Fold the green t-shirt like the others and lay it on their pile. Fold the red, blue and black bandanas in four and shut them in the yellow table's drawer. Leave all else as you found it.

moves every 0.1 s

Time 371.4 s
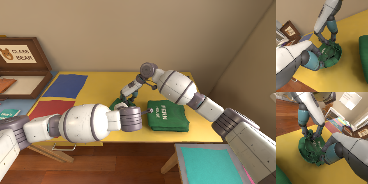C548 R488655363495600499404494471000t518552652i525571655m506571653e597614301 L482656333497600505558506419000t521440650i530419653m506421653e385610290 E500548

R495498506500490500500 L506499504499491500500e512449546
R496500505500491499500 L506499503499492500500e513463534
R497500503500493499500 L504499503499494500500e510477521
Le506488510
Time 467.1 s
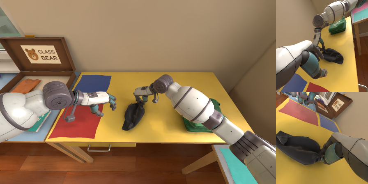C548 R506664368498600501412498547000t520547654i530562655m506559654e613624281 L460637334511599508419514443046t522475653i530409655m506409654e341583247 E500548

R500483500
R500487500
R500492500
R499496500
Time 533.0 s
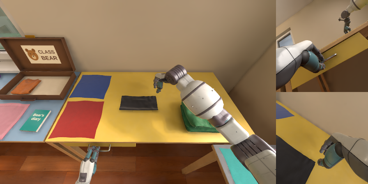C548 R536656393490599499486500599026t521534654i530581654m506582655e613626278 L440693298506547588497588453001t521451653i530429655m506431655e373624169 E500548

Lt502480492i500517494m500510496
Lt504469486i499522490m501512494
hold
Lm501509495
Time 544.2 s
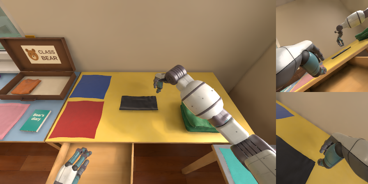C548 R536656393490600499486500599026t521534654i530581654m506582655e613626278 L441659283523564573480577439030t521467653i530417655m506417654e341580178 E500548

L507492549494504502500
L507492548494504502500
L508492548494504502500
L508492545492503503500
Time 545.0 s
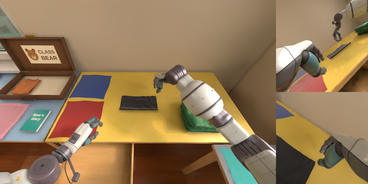C548 R536656393490600499486500599026t521534654i530581654m506582655e613626278 L447654316522580555470560426030t521467653i530417655m506417654e340590198 E500548

L508495529490501504500e499505538
L509495528490501504500e501507537
L509496528490501504500e504510536
L510495528490501504500e506513535
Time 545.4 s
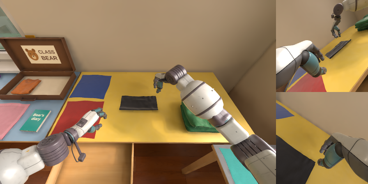C548 R536656393490600499486500599026t521534654i530581654m506582655e613626278 L450652328518588544466547419030t521467653i530417655m506417654e340593213 E500548

L511495531489500504500e511519537
L513495534488500505500e516526540
L514494536488501505500e522530541
L513496529489502504500e522528535
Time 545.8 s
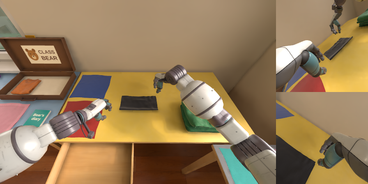C548 R536656393490600499486500599026t521534654i530581654m506582655e613626278 L455651341512595529462531413030t521467653i530417655m506417654e346603229 E500548

L510495520492501503500
L505498509
hold
hold
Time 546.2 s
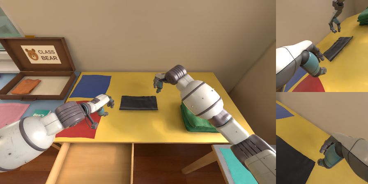C548 R536656393490599499486500599026t521534654i530581654m506582655e613626278 L457650344511597524461526412030t521467653i530417655m506417654e351608236 E500548

hold
hold
hold
B499503500
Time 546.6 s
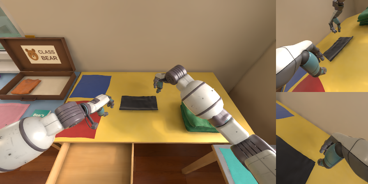C548 R536656393490599499486500599026t521534654i530581654m506582655e613626278 L457650344511597524461526412030t521467653i530417655m506417654e350608236 E500548

B498508500
B497513500
R498499500500500500500 L498500500 B497518500
B496522500
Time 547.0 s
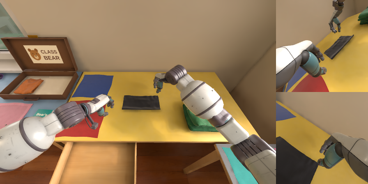C548 R536656393490599499486500599026t521534654i530581654m506582655e614626278 L457650344511597524461526412030t521467653i530417655m506417654e351608236 E500548

B495525500
B494528500
R500500499 B493531500
B493534500
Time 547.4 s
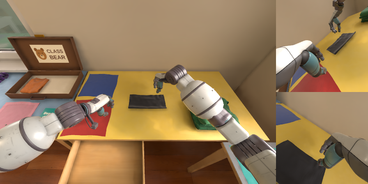C548 R536656393490599499486500599026t521534654i530581654m506582655e615626279 L457650344511597524461526412030t521467653i530417655m506417654e352608236 E500548

B492536500
B492538499
B492540499
B492541500
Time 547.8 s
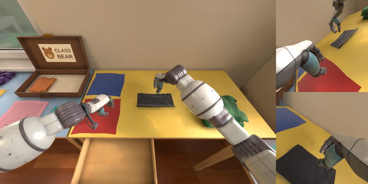C548 R536656393490599499486500599026t521534654i530581654m506582655e615626279 L457650344511597524461526412030t521467653i530417655m506417654e352608236 E500548

B491541500
B491541500
B491541500
B492540500
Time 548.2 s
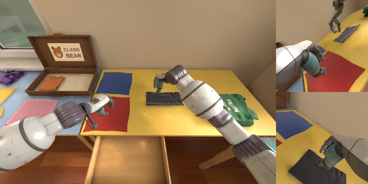C548 R536656393490599499486500599026t521534654i530581654m506582655e616626279 L457650344511597524461526412030t521467653i530417655m506417654e353608236 E500548

B492539500
B492537500
B492535500
B493532500
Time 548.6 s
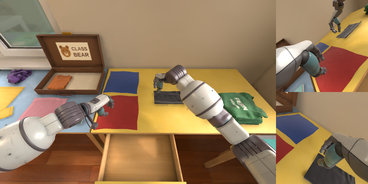C548 R536656393490599499486500599026t521534654i530581654m506582655e615626279 L457650344511597524461526412030t521467653i530417655m506417654e352608236 E500548

B494529500
B495526500
B495523499
B496519499
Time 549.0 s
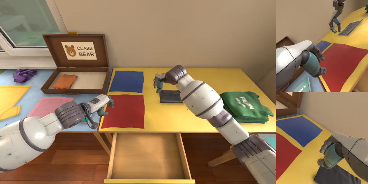C548 R536656393490599499486500599026t521534654i530581654m506582655e615626278 L457650344511597524461526412030t521467653i530417655m506417654e352607236 E500548

B497514500
B498510501
hold
hold
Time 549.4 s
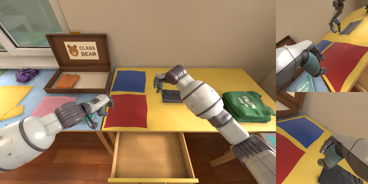C548 R536656393490599499486500599026t521534654i530581654m506582655e614626278 L457650344511597524461526412030t521467653i530417655m506417654e351607236 E500548

hold
hold
hold
hold
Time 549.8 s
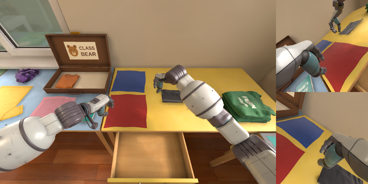C548 R536656393490599499486500599026t521534654i530581654m506582655e613626278 L457650344511597524461526412030t521467653i530417655m506417654e350608236 E500548

E500501
E500513
E500531
E500544
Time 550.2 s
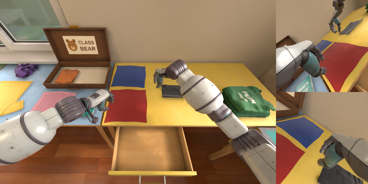C552 R536655394490599499486500599026t521534654i530581654m506582655e613624279 L457649345511597524461526412030t521467653i530417655m506417654e350606236 E500552

E500539
hold
hold
hold
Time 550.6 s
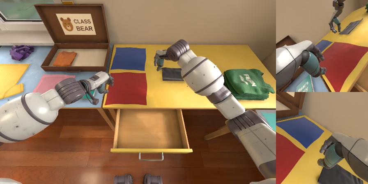C558 R536653395490599499486500599026t521534654i530581654m506582655e613622280 L457646346511597524461526412030t521467653i530417655m506417654e351604238 E500558

hold
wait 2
R509499500501492499500
R518498499501485498500t500496500i500504501m500504500
R524498499501481498500t500493500i500508501m500507500
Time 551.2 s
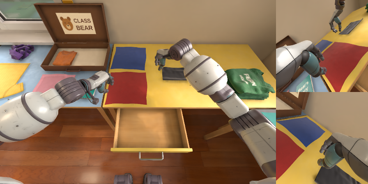C558 R540652395492600499476499597028t521534654i530582655m506582655e617620279 L457646346511597524461526412030t521467653i530417655m506417654e351604238 E500558

R523499499501480499500t500490500i500510500m500510500
R523499499502480499500t500489500i500511500m500510500
R522499499502480498500t500489500i500511500m500511500
R522499499501481498500t500489500i500511500m500511500
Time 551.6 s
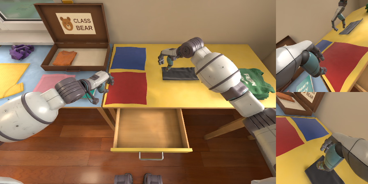C558 R548652394495600499450498587054t521521654i530596655m506595655e626613278 L457646346511597524461526412030t521467653i530417655m506417654e350604238 E500558

R522499500501481499500t500492500
R521499499501481499500
R521500498501481498500
R520499499501480498500
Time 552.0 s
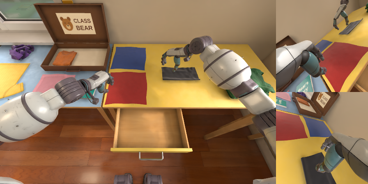C558 R557652394497600500429498570069t521513654i530603655m506603655e631608278 L457646346511597524461526412030t521467653i530417655m506417654e350604238 E500558

R521500499501480498500
R521502499501480499500
R520504499500481500500
R519504500500481500500
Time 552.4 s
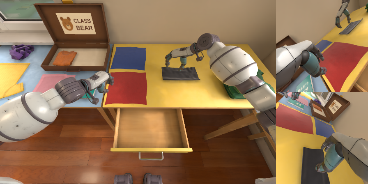C558 R565652394498600501412498548069t521513654i530603655m506603655e632605280 L457646346511597524461526412030t521467653i530417655m506417654e351604238 E500558

R519506499499481500500
R519508499499480500500
R519510499499480499500
R519511499500480499500
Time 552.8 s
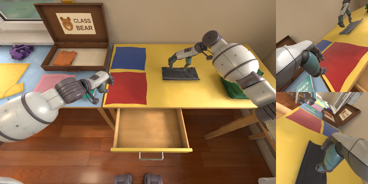C558 R573655393498600501403498522069t521513654i530603655m506603655e630603284 L457646346511597524461526412030t521467653i530417655m506417654e351604238 E500558

R517512499500482499500
R513508499499485500500
R509506500499490500500
R505503500500495499500
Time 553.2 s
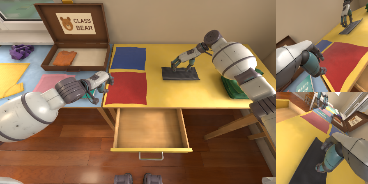C558 R579659393497600500400497501069t521513654i530603655m506603655e627602289 L457646346511597524461526412030t521467653i530417655m506417654e351604238 E500558

hold
hold
hold
R501504500
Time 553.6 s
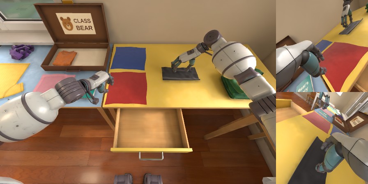C558 R579659393498600500400498500069t521513654i530603655m506603655e627601289 L457646346511597524461526412030t521467653i530417655m506417654e351604238 E500558

R503508499
R503510499
R502509499
R501509499
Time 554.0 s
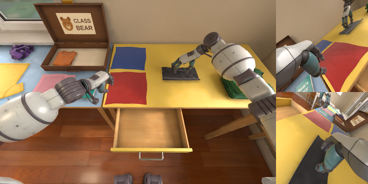C558 R580662392498600500400498500069t521513654i530603655m506603655e626602289 L457646346511597524461526412030t521467653i530417655m506417654e350604238 E500558

R500510499
R500510500
R500509500e499500502
R500507500
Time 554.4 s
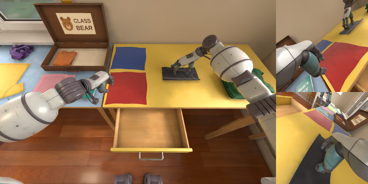C558 R580666392498600500400498500069t521513654i530603655m506603655e626603288 L457646346511597524461526412030t521467653i530417655m506417654e351604238 E500558

R500505500
hold
hold
hold
Rt501504500i500499500m500498500
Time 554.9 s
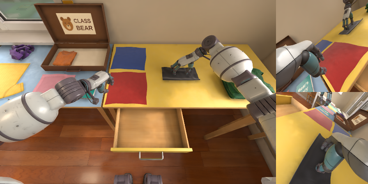C558 R580666393499600501400499500069t521513654i530603655m506603655e626603289 L457646346511597524461526412030t521467653i530417655m506417654e351604238 E500558

Rt501507500i500496500m500495500
hold
Ri500495500m500495500
Ri500495500m500495500
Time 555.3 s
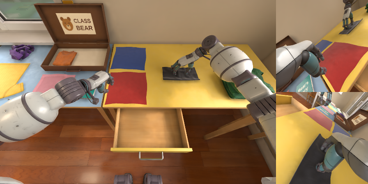C558 R581666393499600501400499500062t521516654i530598655m506598655e626603289 L457646346511597524461526412030t521467653i530417655m506417654e351604238 E500558

Rt500504500i500495500m500495500
Rt500504500i500494500m500495500
Rt500505500i500494500m500495500
Ri500494500m500495500
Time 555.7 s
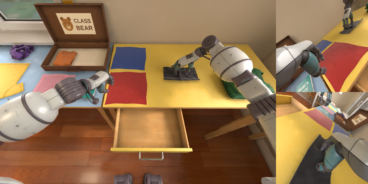C558 R581666393499600501400499500054t521517654i530592655m506592655e626603289 L457646346511597524461526412030t521467653i530417655m506417654e351604238 E500558

Rt501505500i500493500m500495500
Rt501506500i500493500m500495500
Ri500493500m500495500
Rt500507500i500493500m500495500
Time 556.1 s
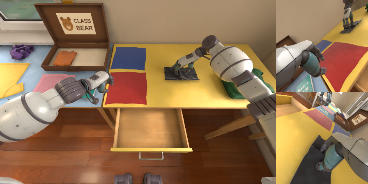C558 R581666393499600500400499500044t521520654i530584655m506585655e626603289 L457646346511597524461526412030t521467653i530417655m506417654e351604238 E500558

Rt500507500i500493500m500495500
Rt500507500i500492500m500495500
Rt501508500i500492500m500495500
Rt501508500i500492499m500495500
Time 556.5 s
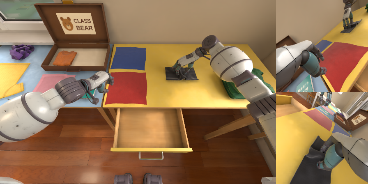C558 R580666393499600500400499500031t521525654i530575656m506579655e626603289 L457646346511597524461526412030t521467653i530417655m506417654e351604238 E500558

Rt501508499i500492499m500495500
Rt500509499i500493499m500495499
Ri500494500m500495500
Rt501507500i500495500m500495500
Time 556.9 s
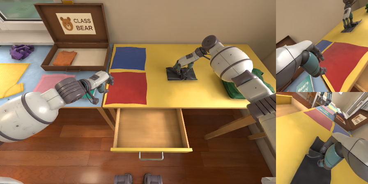C558 R581666393499600500400499500017t521532653i530567655m506572654e626603289 L457646346511597524461526412030t521467653i530417655m506417654e351604238 E500558

Rt501506500i500494500m500496500
Rt501506500i500495499m500495500
Rt501507500m500495500
Rt500507500m500495500
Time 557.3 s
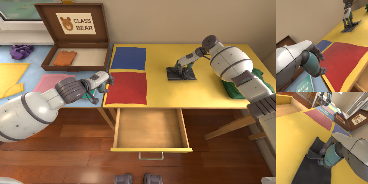C558 R581666393499600501400499500005t521537654i530559654m506567655e626603289 L457646346511597524461526412030t521467653i530417655m506417654e351604238 E500558

Rt500505500m500495500
Rt501505499i500501500m500499499
Rt502518495i500493497m500496497
Rt503530490i499486494m500492496
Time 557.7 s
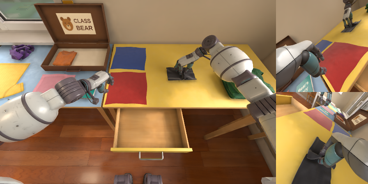C558 R581666393499600501400499500001t521539654i530558653m506563654e626603289 L457646346511597524461526412030t521467653i530417655m506417654e351604238 E500558

Rt505538485i498480490m501489495
hold
Ri498480490
hold
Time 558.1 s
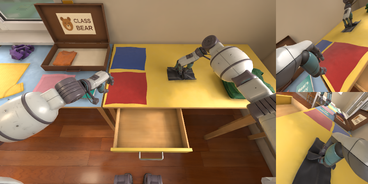C558 R581666393499600501400499500000t521541654i530559654m507560653e626603289 L457646346511597524461526412030t521467653i530417655m506417654e351604238 E500558

Rt504537485
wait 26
R499497500
R499490500
R500484501
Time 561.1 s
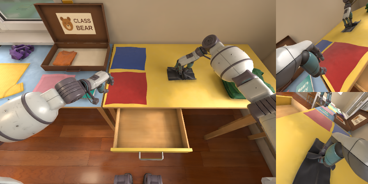C558 R580665392499600500400499500000t521542654i530559654m508560653e626603288 L457646346511597524461526412030t521467653i530417655m506417654e350604237 E500558

R501482500
R500482499
R500483500
R500487500
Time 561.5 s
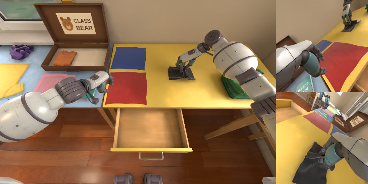C558 R580658392499600500400499500000t521542654i530559654m508560653e628601289 L457646346511597524461526412030t521467653i530417655m506417654e350604238 E500558

R500491500
R500496500
hold
hold
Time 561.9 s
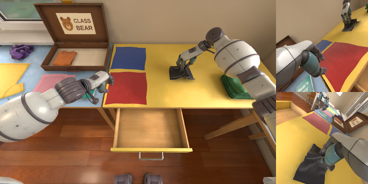C558 R580655392498600500400498500000t521542654i530559654m508560653e628600289 L457646346511597524461526412030t521467653i530417655m506417654e350604238 E500558

hold
hold
R500492499
R500483499
R500478499
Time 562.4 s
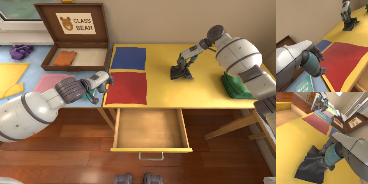C558 R580651392499600500400499500000t521542654i530559654m508560653e629599289 L457646346511597524461526412030t521467653i530417655m506417654e350604238 E500558

R499479498
R498479498
R498479498e506491501
R498479497e506491501
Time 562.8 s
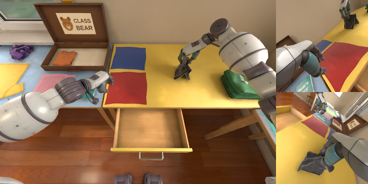C558 R580642391499600500400499500000t521542653i530559654m508560653e631596289 L457646346511597524461526412030t521467653i530417655m506417654e351604238 E500558

R498480496e506492500
R496480495
R495481494
R494480494
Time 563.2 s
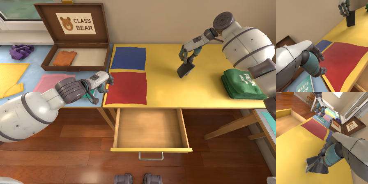C558 R578634389499600500400499500000t521542653i530559654m508560653e634594288 L457646346511597524461526412030t521467653i530417655m506417654e351604238 E500558

R494482493
R495485494
R496491496
R498496498
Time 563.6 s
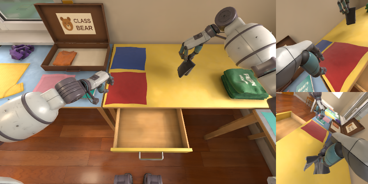C558 R576629387499600500400499500000t521542653i530559654m508560653e635593288 L457646346511597524461526412030t521467653i530417655m506417654e351604238 E500558

hold
R500500500
hold
hold
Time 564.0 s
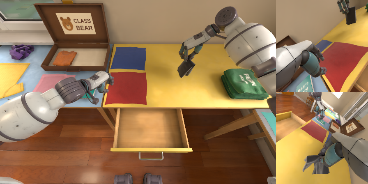C558 R576629387498600500400498500000t521543653i530560654m508560653e635592287 L457646346511597524461526412030t521467653i530417655m506417654e350604238 E500558

hold
hold
hold
hold
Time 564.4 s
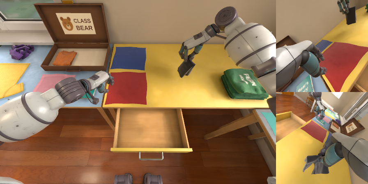C558 R576629387498600500400498500000t521543653i530560654m508560653e635592288 L457646346511597524461526412030t521467653i530417655m506417654e351604238 E500558

hold
hold
hold
hold
